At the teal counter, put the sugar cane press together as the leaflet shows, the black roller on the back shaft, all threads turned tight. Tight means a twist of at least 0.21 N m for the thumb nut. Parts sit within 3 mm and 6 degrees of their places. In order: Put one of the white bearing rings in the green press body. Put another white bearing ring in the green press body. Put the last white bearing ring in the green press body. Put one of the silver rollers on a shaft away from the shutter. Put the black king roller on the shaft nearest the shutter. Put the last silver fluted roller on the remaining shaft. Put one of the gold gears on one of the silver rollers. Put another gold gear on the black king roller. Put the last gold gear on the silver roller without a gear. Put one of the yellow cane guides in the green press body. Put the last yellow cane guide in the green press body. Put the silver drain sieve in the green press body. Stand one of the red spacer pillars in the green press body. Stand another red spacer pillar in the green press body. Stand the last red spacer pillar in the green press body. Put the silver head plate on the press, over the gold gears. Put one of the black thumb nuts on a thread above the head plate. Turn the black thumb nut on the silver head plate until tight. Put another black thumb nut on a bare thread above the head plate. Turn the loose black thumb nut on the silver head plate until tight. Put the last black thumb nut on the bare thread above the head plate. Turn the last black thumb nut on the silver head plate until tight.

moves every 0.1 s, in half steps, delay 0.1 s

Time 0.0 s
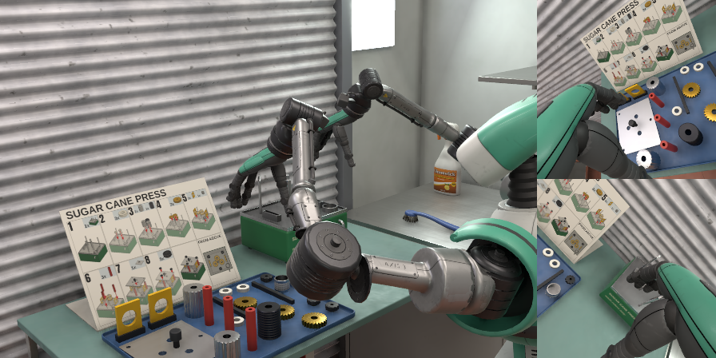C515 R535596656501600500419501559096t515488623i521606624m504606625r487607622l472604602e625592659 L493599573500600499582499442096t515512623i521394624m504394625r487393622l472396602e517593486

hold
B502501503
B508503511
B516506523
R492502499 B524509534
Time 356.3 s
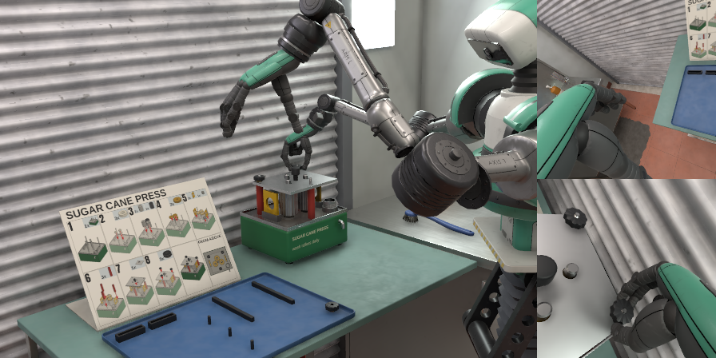C515 R518623753501600501401501513027t515525624i524568626m506567625r490540566l479539559e596584690 L494550529501600500600499493096t515512623i521394624m504394625r487393622l472396602e556559478

R501500496500536500500t501513497i499492498m500495498r500500497l500500497e524538496
R504498497500572500500t501516496i499492498m500494498r500500497l501500497
R504498497500596500500t503515496i499492498r500500497
R500500498500606500500t504515496i498490497m500493497r500500497l501501497
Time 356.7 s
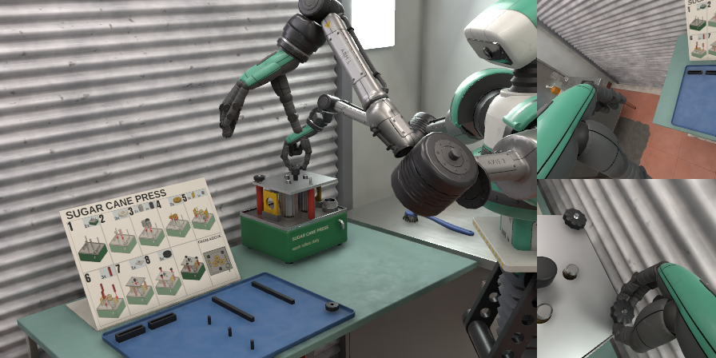C515 R518623752501600501408501540024t513527624i524567626m506566625r490540563l479539557e602592690 L495550529501600500600499493096t515512623i521394624m504394625r487393622l472396602e556559478

R498500498500612502500
R498500498502612502500r500500497
R498500498502612500500t504515496r500501497l500500498
R498498498500612500500
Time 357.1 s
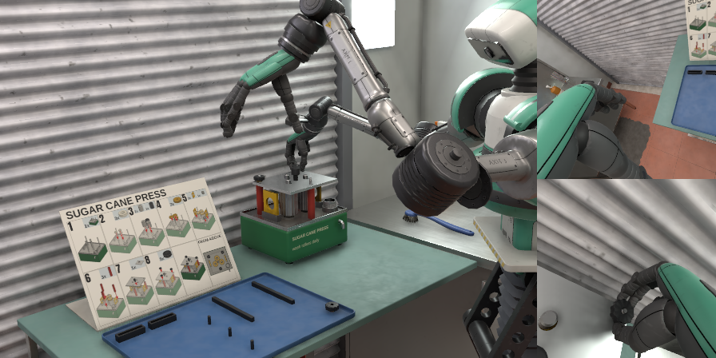C515 R518624752500600501461499592024t514527624i524567625m507566625r490540560l479540554e597595686 L495550529501600500600499493096t515512623i521394624m504394625r487393622l472396602e556559478

R496498499500600500500t504516496m499494498r500501497l500500498
R496498499502580498500
R496498499502566498500
R496498499502558500500t504512497i499493499m500496499r500501499l500501499
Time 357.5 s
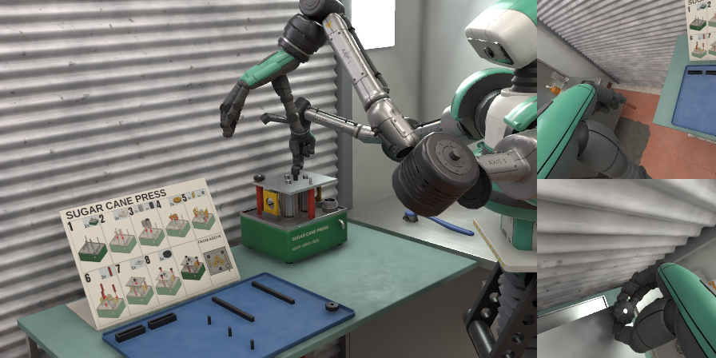C515 R518624752500600500524500597024t513527624i524566625m506565625r490541557l479540552e581586679 L495550529501600500600499493096t515512623i521394624m504394625r487393622l472396602e556559478

R498496498502538500500t501504499i500498499m500499499r500501500l500501500
Rt500499500i500501500m500501500r500500501l500500501
R498498500t500498500
Rt501498500i500501500m500501500
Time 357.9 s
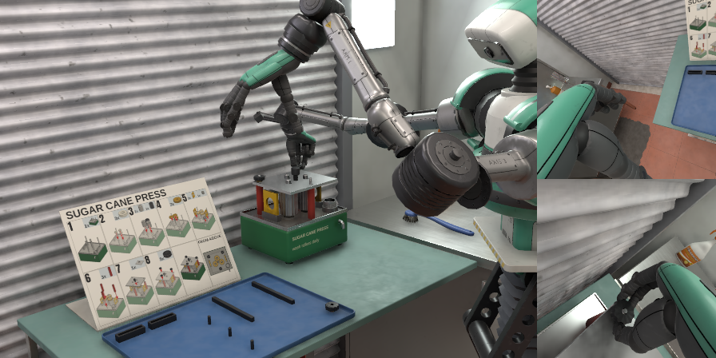C515 R518624752500600501545499590027t512526624i524568625m506567625r490541558l478541552e575579677 L495550529501600500600499493096t515512623i521394624m504394625r487393622l472396602e556559478

Rt501498500i500502500m500502500
Rt501498500i500503500m500503500
hold
R500500500500488500500
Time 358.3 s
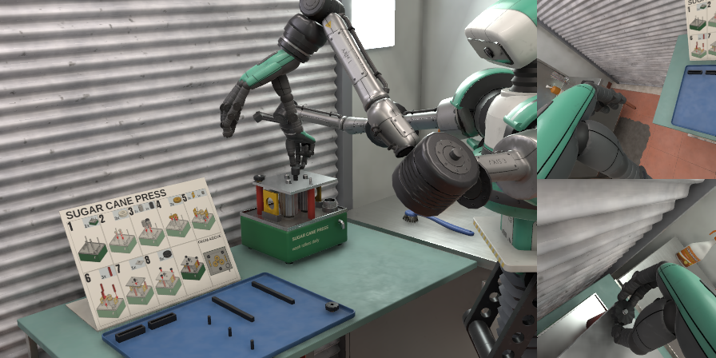C515 R517623752500600501544499590032t513523624i524570626m506570625r490541558l478540553e575578676 L495550529501600500600499493096t515512623i521394624m504394625r487393622l472396602e556559478

R500500502498466500500t501499500r500500502l501499502
R505500503500448500500m501500500r500499504l500499503
R505498503500440500500l500499503
R504500501500424500500r500500504l500500503
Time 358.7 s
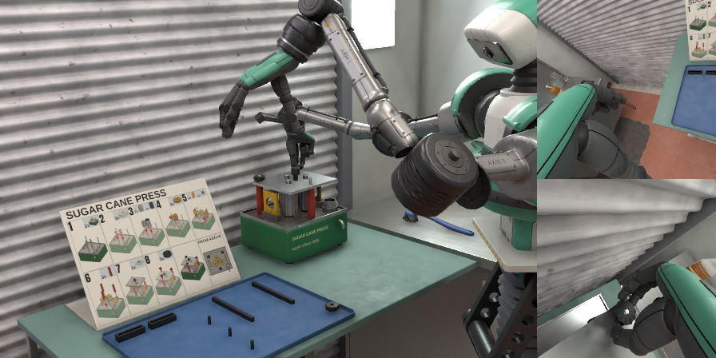C515 R517623752500600501521499598034t514522624i524571626m506571625r491540561l479539555e585590681 L494550529501600500600499493096t515512623i521394624m504394625r487393622l472396602e556559478

R502500502498404500500t501500500r500500503l501500503
R502500500500392500500m500501500
R502498502500388500500r500500502l500500502
R502498502498388500500
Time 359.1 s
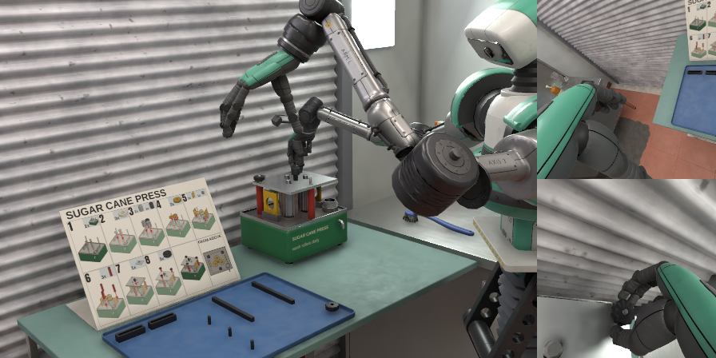C515 R518624752501600501456499590034t515522624i524571626m507571625r491540564l479539558e600596687 L495550529501600500600499493096t515512623i521394624m504394625r487393622l472396602e556559478

R501498504498390500500t500501500i500498500m500499500r499500502
R500498502498396502500t500504500i500494500m500496500
R498498502498406502500
R498498502498422502500t500504500i500499499m500495500
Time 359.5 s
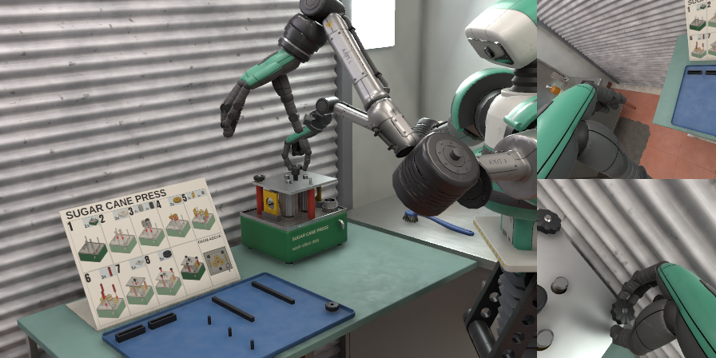C515 R518624752501600501407501536030t515524624i524569626m507569625r490540566l478539559e600589690 L495550529501600500600499493096t515512623i521394624m504394625r487393622l472396602e556559478

R500498500498454502500t500503500i500500499m500495500
R502498498500494500500t500499500
R502500500500542500500t500501500i500499500m499500500
R502500500500576500500t500508498i499496499m500497498r500500498l501500499
